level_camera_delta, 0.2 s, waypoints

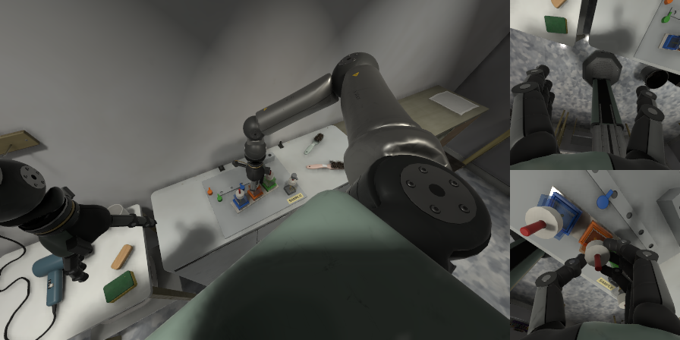R 4 678 431, 1 100 3, 22 -3 97, 28, tips 0 -20 143, 23 21 146, 0 26 147, -23 14 144. L -309 421 109, 0 100 0, 78 0 63, 126, tips 0 76 145, 23 -74 147, 0 -74 147, -23 -74 147. Base. Head -39 53. Camera 801, 0 80 60, 100 0 0

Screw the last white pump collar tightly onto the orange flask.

R500500500500502500486t500510497i500492497m500485496r500501501 L500500500500500500500 B500500500
